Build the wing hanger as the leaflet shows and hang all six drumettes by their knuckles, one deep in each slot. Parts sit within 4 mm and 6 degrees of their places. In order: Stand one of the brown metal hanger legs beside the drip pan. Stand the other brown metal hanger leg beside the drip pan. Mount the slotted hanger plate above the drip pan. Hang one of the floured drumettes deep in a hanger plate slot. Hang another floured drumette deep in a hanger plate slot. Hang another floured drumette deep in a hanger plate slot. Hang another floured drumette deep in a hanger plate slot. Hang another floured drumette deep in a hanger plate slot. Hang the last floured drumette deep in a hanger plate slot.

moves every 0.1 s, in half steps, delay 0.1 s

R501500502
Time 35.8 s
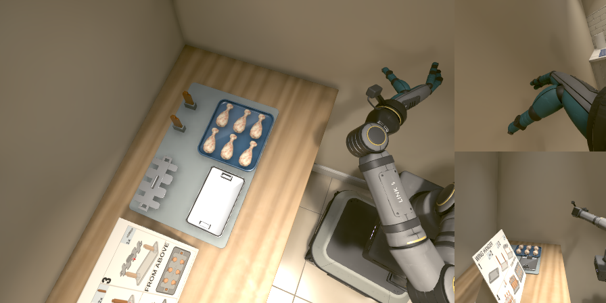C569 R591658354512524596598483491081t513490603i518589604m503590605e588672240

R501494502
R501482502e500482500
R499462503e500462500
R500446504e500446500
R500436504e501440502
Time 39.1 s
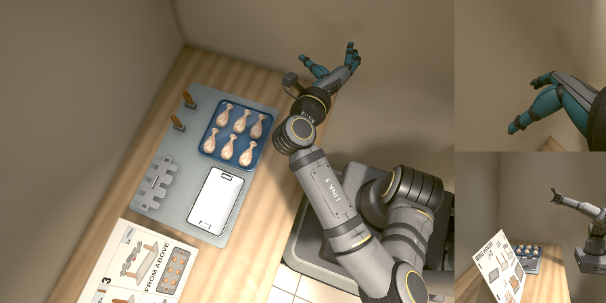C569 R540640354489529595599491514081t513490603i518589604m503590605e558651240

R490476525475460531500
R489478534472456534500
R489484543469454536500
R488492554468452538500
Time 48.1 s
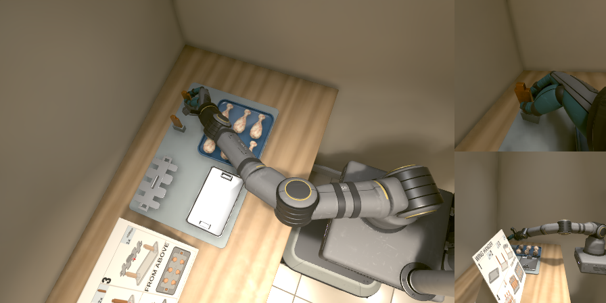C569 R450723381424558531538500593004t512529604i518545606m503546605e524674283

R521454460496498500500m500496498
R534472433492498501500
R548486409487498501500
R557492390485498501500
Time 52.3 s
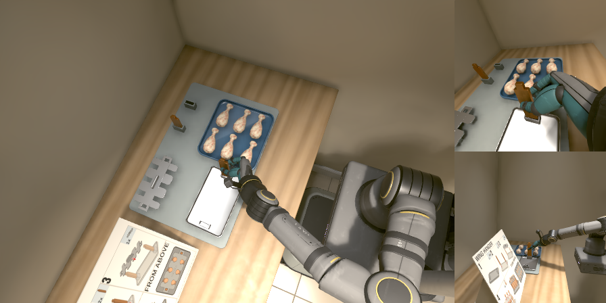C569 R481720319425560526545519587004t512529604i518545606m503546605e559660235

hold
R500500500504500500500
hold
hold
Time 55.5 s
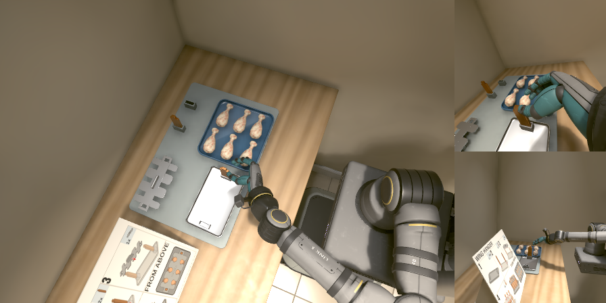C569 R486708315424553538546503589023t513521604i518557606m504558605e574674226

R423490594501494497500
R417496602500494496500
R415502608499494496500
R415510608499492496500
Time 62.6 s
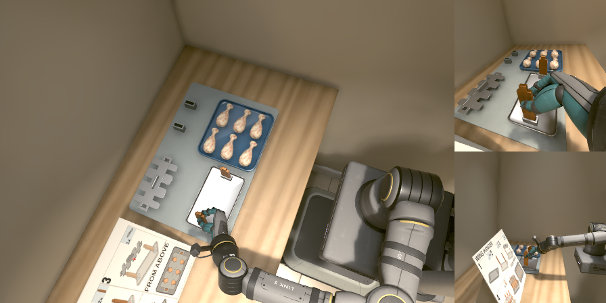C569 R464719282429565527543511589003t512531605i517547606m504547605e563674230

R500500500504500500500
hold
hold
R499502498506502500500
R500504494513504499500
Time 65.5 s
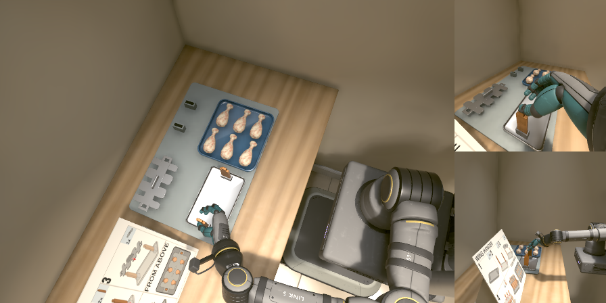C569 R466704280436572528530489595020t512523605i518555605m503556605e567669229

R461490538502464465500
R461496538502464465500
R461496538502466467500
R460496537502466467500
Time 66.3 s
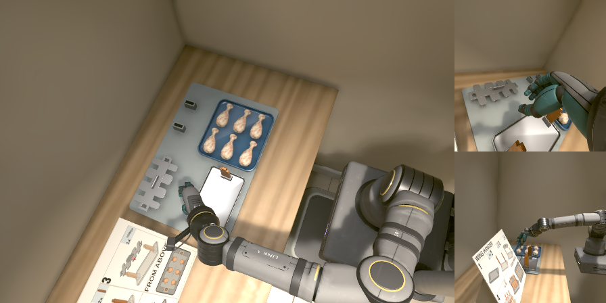C569 R454702292462592511486483597020t512523605i518555605m503556605e554653242

R456498542499460475500
R457498544495456482500
R458498546492454490500
R458498546489452498500
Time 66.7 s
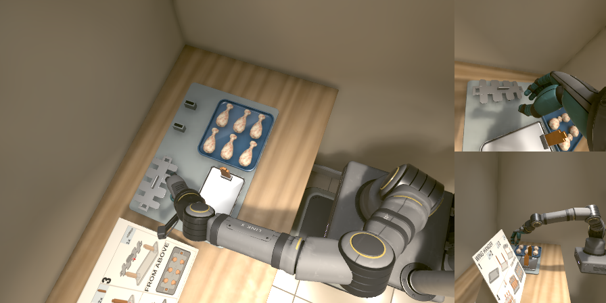C569 R448703298476597504462487591020t512523605i518555605m503556605e546648253

R456498547487452501500
R456496547488452502500
R456496547488452502500
R456498547486452503500
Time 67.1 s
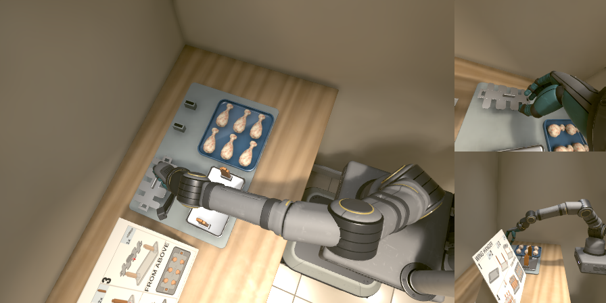C569 R440703305478597491438493578020t512523605i518555605m504556605e542641267

R456500547486452503500
R455516545486454503500
R457542544488454502500
R461570538488458502500
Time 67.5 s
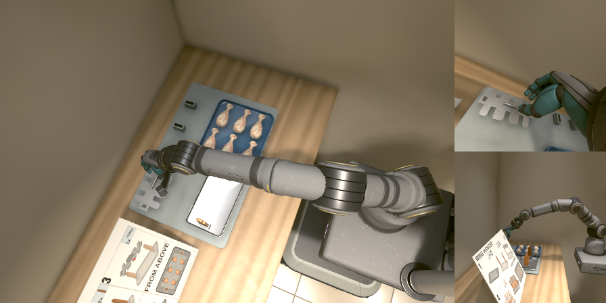C569 R434703311481596481422497562020t512523605i518555605m504556605e537641285

R465592533488464502500
R474594521490474502500
R482582505494484500500
R490556495
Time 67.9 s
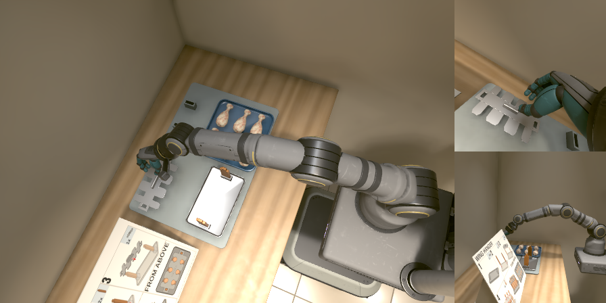C569 R427716317486594470409500541020t512523605i518555605m504556605e531652300

hold
R499512498
hold
hold
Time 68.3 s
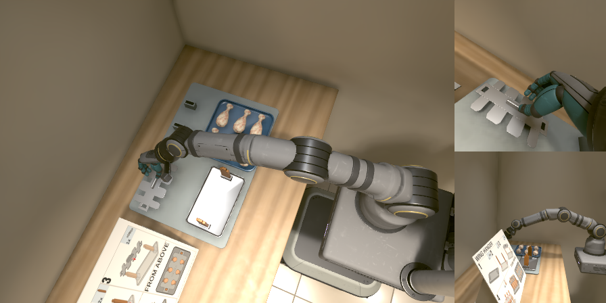C569 R426723316487594469408500538020t512523605i518555605m504556605e529657302

hold
hold
hold
R502498499
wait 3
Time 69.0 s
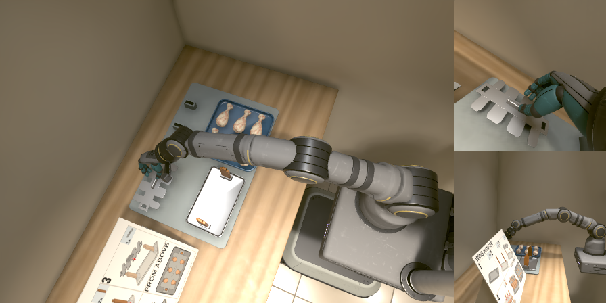C569 R426723316487594469408500538020t512523605i518555605m504556605e529657302

R500514496t500502500i500498500m500498500
R498530490t501506499
R496542484t500502500
R494542485t500503500i500498500m500497500
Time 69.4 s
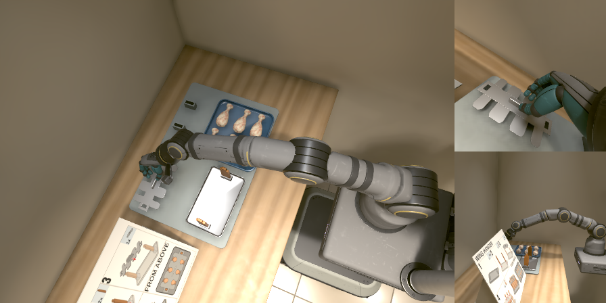C569 R425726315487594469408500538015t513526604i518554605m504554605e529658302

R496532489t500504500i500496500m500495500
R498518494t500505500i500495500m500495500
R499508498t500505500i500495500m500495500
Rt500505500i500495500m500495500
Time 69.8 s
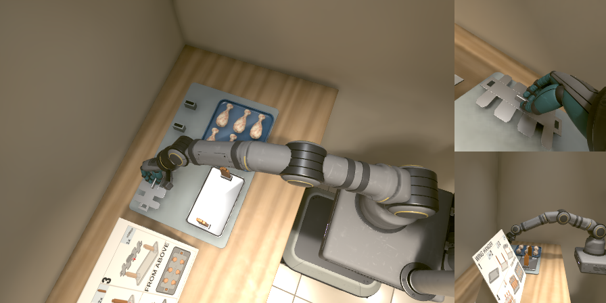C569 R425731313487594469408500538008t513529605i518550605m504550605e527661301

Rt500505500i500495500m500495500
Rt500502499i499499499m500499499
Rt500506497i499497498m500498498
Rt501511496i499495498m500497498
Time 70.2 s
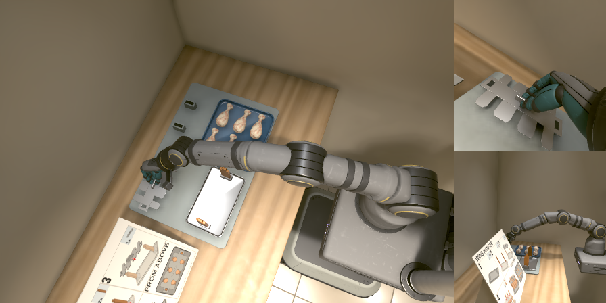C569 R425731313487594469408500538003t513531605i518547605m503547606e527661301

R501490502t501512496i500494498e500496494
R501474502e503488490
R506452500i500493497m500496498
R518434495497500499500
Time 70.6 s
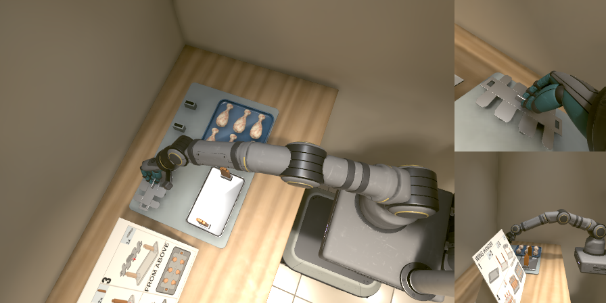C569 R425730313487594469407500538002t513533604i518547605m503547606e527661300

R541426491497502497500
R568424481497502493500
R591426474496504491500
R604428471496504489500
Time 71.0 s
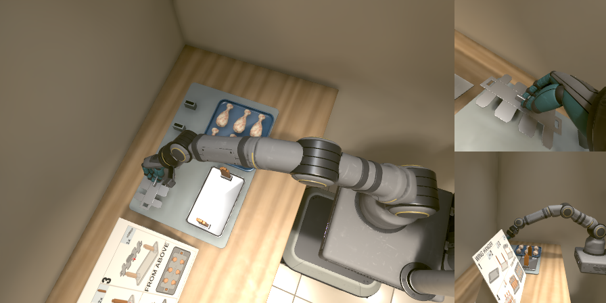C569 R432718311489594468408503539002t513533604i518547605m503547605e532650298

R613434470496506489500
R618440468495504487500
R620450467495504487500
R622458466494504485500
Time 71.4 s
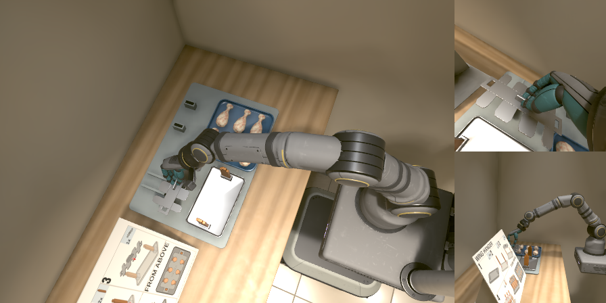C569 R450708305493594466409509541002t513533604i518547605m503547605e545633294

R611468470495506487500
R591478476496504489500
R564492484
R538506492498502494500
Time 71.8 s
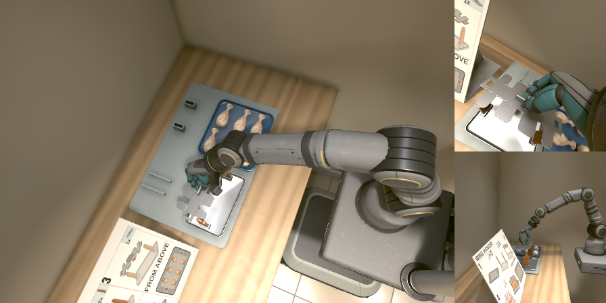C569 R467703300498593463411516544002t513533604i518547605m503547605e560623291

R518514497
hold
hold
hold
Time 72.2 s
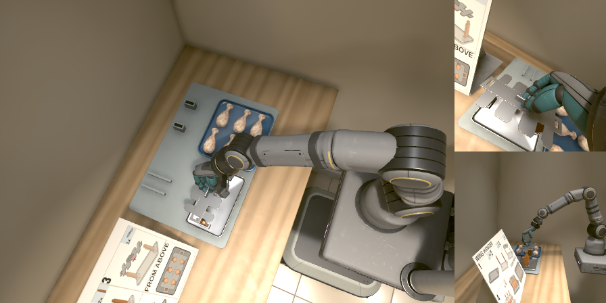C569 R470705299500593463412517544002t513533604i518547605m503547605e563621290

hold
R500506500499496498500
R500514500501494497500
R500518500500494496500
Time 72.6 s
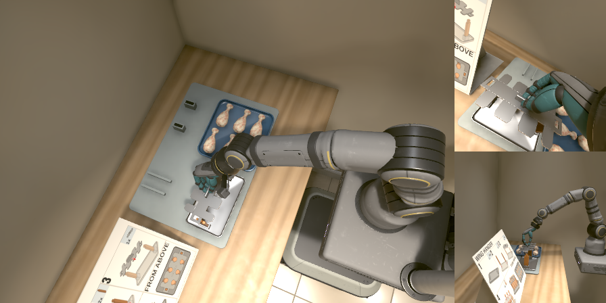C569 R471706299501593463412518543002t513533604i518547605m503547605e562621290

R502516499
R504512499
R504508499500498500500
R506506498
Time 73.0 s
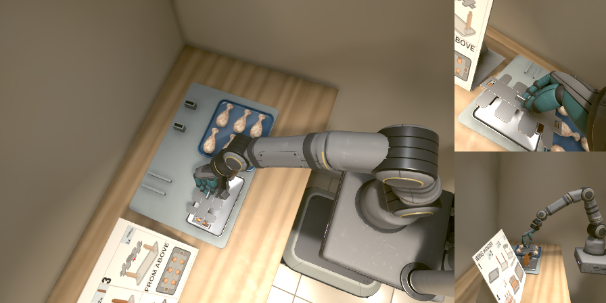C569 R471708299503593463411519541002t513533604i518547605m503547605e560622291

R508506499501500502500
R508506499503500507500
R506506500505500513500
R504504500504500511500
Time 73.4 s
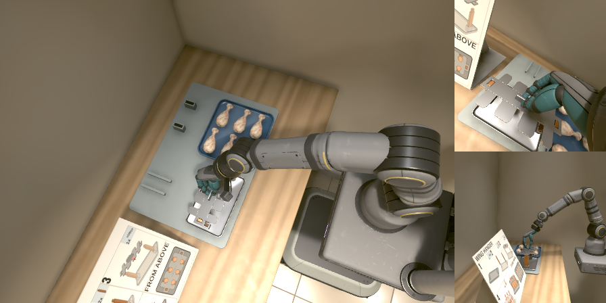C569 R472710298501593464410517541002t513533604i518547605m503547605e561622291

hold
R501500502
hold
hold
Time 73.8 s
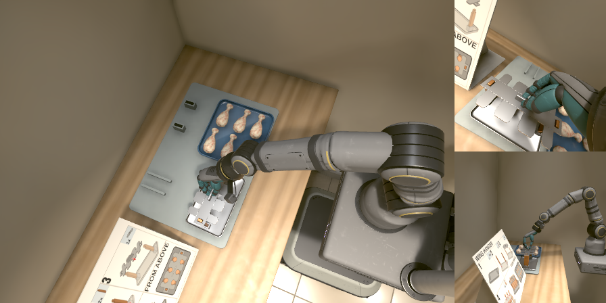C569 R472711298497594465410513542002t513533604i518547605m503547605e562621291

R500500500503500507500
R502502499507500512500
R504504500508500516500
R504506500508500516500t501508497i499496498
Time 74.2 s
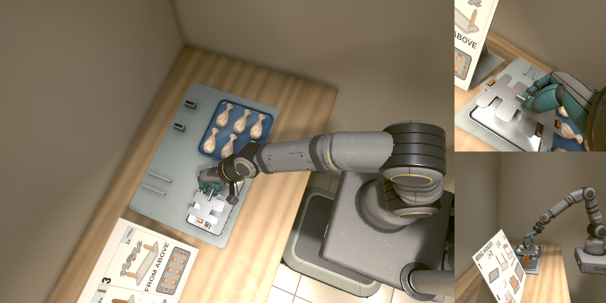C569 R472711298493594467409508542002t513533604i518547605m503547605e563621291

R503506503506500510500t500503499i500499499m500499499
Rt500499500i500501500m500501500
R501502502t500499500m500502500
Rt500498500i500502500m500502500
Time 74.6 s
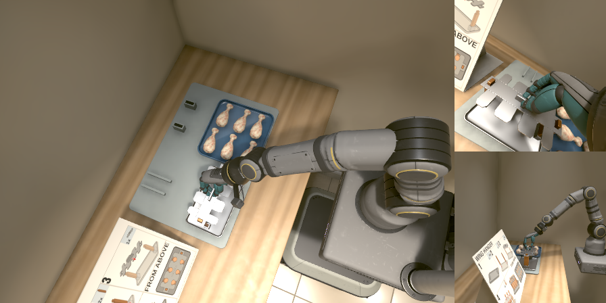C569 R472712298488595471409501542004t512531605i518548605m503548605e564621293

Rt500498500i500503500m500503500
Rt500494500i500506500m500505500
Rt500495500i500504500m500505500
hold
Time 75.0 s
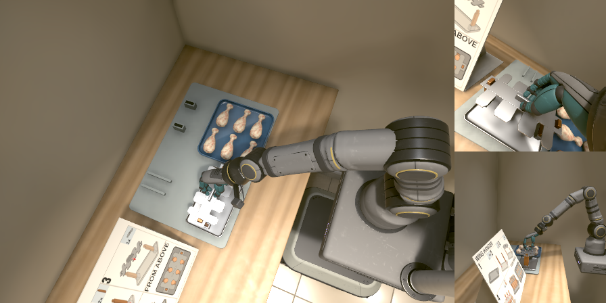C569 R472712298488595471409501542012t512527605i518552605m503552605e564621293

R501494504m501503501
R502484506
R504468509m501500500
R505452513m500499500
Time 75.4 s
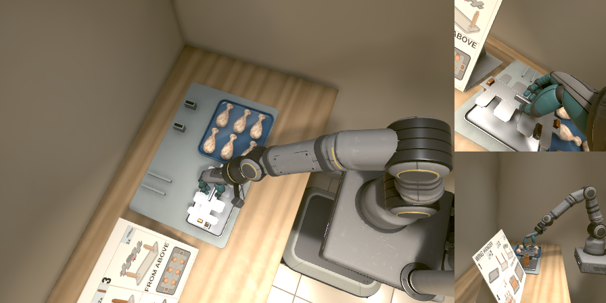C569 R473711298488595471409501542016t512525605i518553605m504555606e565620293

R505448513
R505452513
R504466509
hold
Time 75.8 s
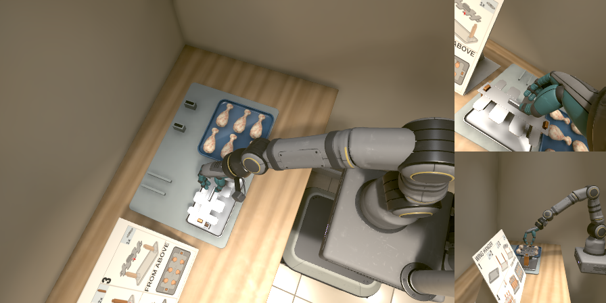C569 R473703300488595471409501542016t512525605i518553605m504554606e569619291

hold
hold
hold
B499500500
B491497500
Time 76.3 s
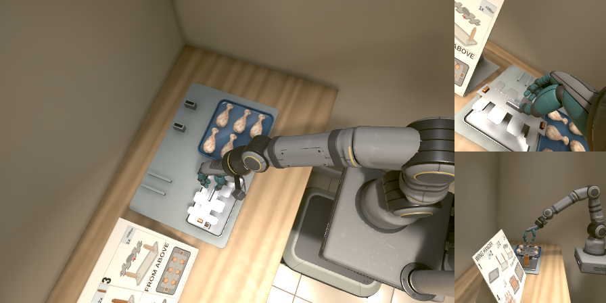C569 R473702301488595471409501542016t512525605i518553605m504554606e570619291

B478492499
B468488499
B468489499
B479493499
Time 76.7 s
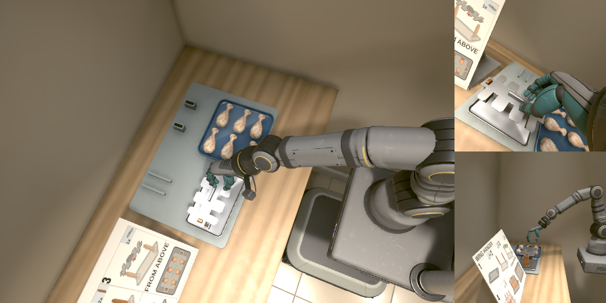C569 R482702301488595471409501542016t512525605i518553605m504554606e579618291

hold
hold
hold
hold
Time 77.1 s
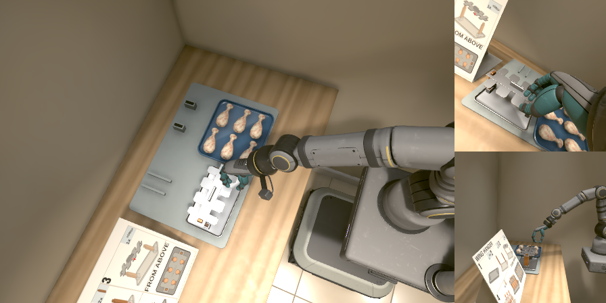C569 R488702301488595471409501542016t512525605i518553605m504554606e584619291

hold
hold
hold
Rt500499500i499502501m500499499
Rt500492502i499511503m500492494
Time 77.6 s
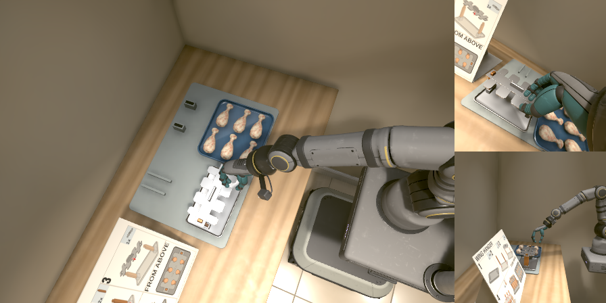C569 R487702301488595471409501542016t512525605i518553605m504554606e584619291

Rt500479502i497523502m501484480
Rt500470499i496530498m501485468
Rt501473497i496524496m502493468
Rm501497480
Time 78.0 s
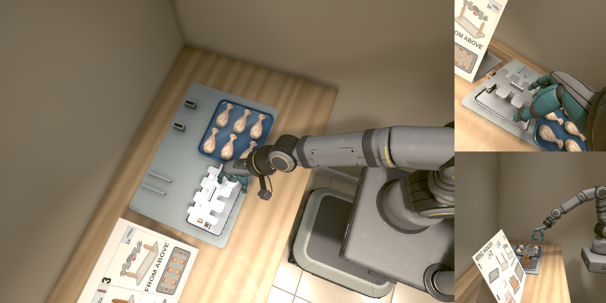C569 R487702301488595471409501542044t512501606i515580606m505537579e584619291

hold
Rt500497499m500500495
hold
hold
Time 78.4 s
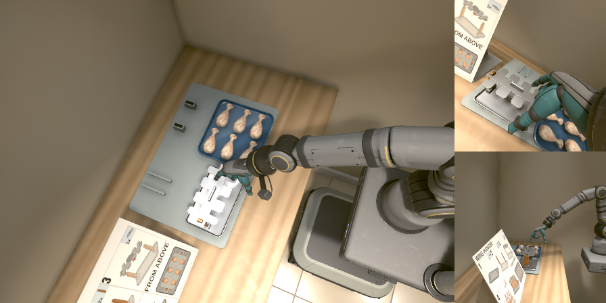C569 R487702301488595471409501542060t513490603i513589604m505536564e584619291

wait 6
R502502516t500506501i500495501
R505506530t500512501i500488501
R507508547t500515501i500484501
R509510552t500513500i500486500
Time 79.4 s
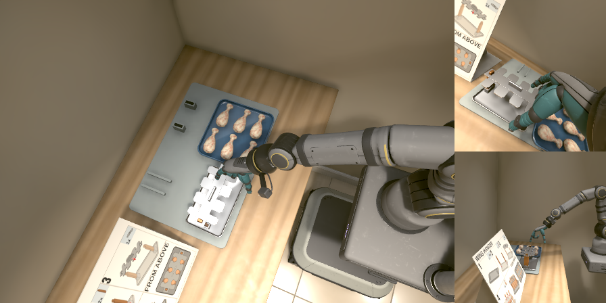C569 R488702302488595471409501542052t513495604i513583605m505537562e584619291

R509510557500502500500t500512500i500494500
R508512555t500507500i500494500
R509512557
R509512557t500505500i500492500m500500498
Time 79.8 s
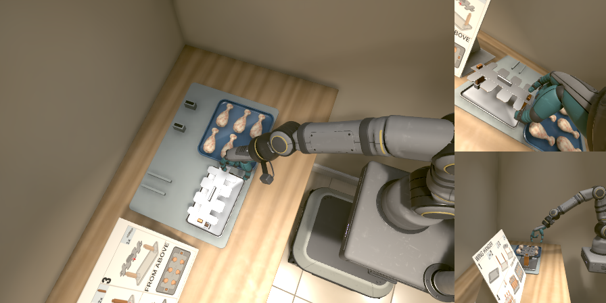C569 R489704311488595471410501543031t513510605i513570605m505537562e583619294

R511510556t500499500i500499500m500499500
R509510557t500504500i500496500m500499500
R508510555501502502500t500499500i500502500m500500501
R508510555
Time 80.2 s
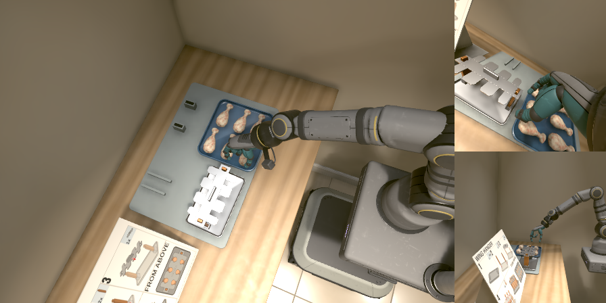C569 R491706320488595471410501543026t513512605i513565605m505536562e581620297

R510512554
R511510556
R509510557
R509512557
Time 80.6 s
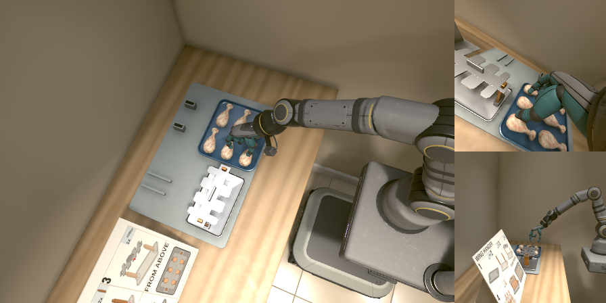C569 R492708329487595471410501543027t513512605i513566605m505537562e580621300

R509512557500502500500
R511512562
R513516579502502499500
R516520599
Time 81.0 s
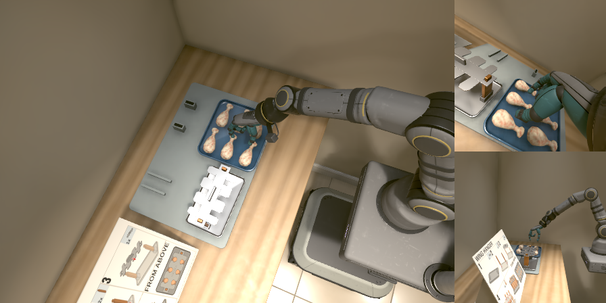C569 R493709337487595471410501544027t513512605i513566605m505537562e577623304

R520524619
R522526631500502500500
R524526634
R523528626501504502500
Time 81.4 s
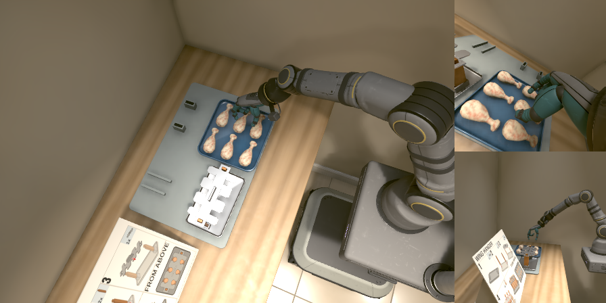C569 R496713353487595472410501544027t513512605i513566605m505537562e573628312

R517530601
R512532570
R505538536
R498540511
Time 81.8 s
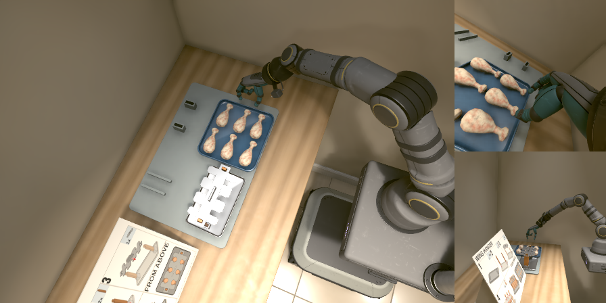C569 R499717372486595472411500546027t513512605i513566605m505537562e570635322

R497530499
R497516497
hold
hold
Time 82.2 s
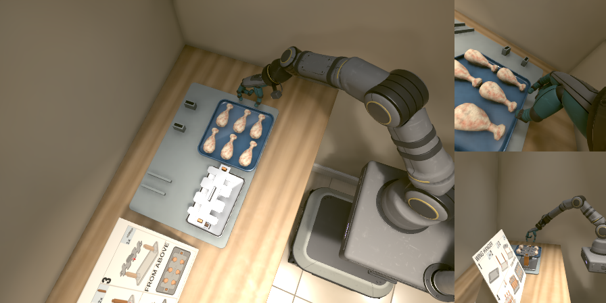C569 R499723375486595472411500546027t513512605i513566605m505537563e569638325

hold
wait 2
R499510496t500505500i500495500
R497524493i500496500m500500499
R495538487t500502500i500499500m499500500
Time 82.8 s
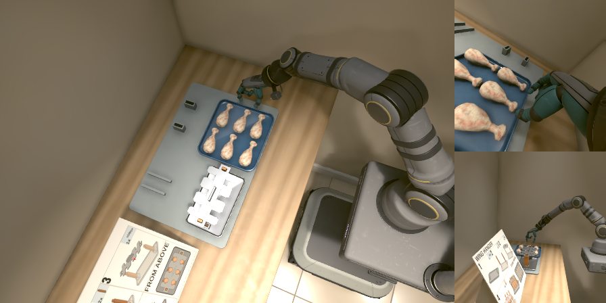C569 R499724375485595472411500546024t513514605i513564605m505537562e569638325

R494546485501500497500t500501500i500499500m499500500e486516503
R494546485t500505499i500495499m500500499e486516503
R495540487t500504500i500496500m501500500e489514504
R496526491t500504500i500497500e493510505
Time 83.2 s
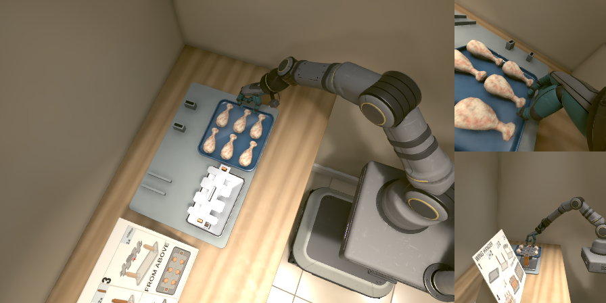C569 R498731373486595473411501546018t513518604i513561605m505537562e567640326

R498516494t500503500i500497500m500500501
Rt500504500
Rt500504500i500497500
Rt500504500i500497500
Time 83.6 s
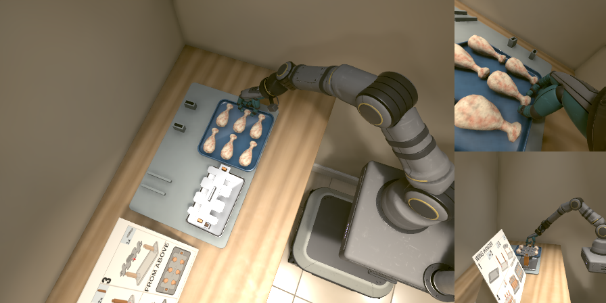C569 R498734371486595473411501546013t513522604i513558605m505536562e566642326

Rt500504500
Rt499504500i499497500
Rt500499500i500501500
R500490500t500503499i500497499m500500499
R499474498t501504499i501496499m500500497
